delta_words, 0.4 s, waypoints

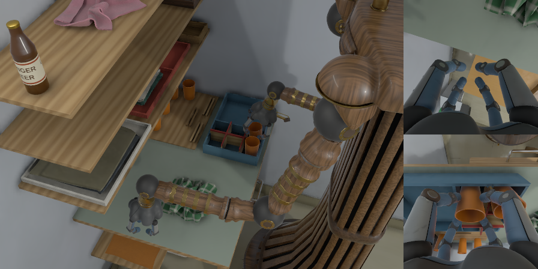R 239 1492 1403, -24 97 9, -88 -18 -45, 66, tips 0 -44 179, 42 0 179, 0 41 179, -43 0 179. L -248 1442 851, -17 98 6, 75 9 66, 37, tips 0 28 179, 28 0 179, 0 -28 179, -29 0 179. Base. Camera 1594, -1 74 68, 100 2 0

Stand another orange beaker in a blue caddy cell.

R left 19 up 59 away 3 tipaway 1 tipleft 1 open 12t500493500i508500500m500508500r493500500 L right 0 open 1t500500500i500500500m500500500r500500500 B500500500
